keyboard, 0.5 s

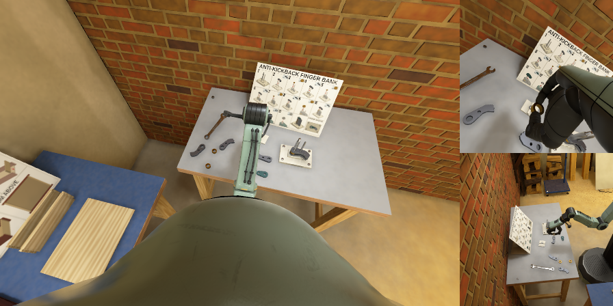R 89 668 550, -8 100 5, 38 -2 93, 9, tips 22 36 128, 24 74 130, 8 54 76, -13 52 68. Base. Camera 1709, 0 85 53, 100 0 0

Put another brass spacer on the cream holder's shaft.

> d73 r8 s9 q16 j1 x9
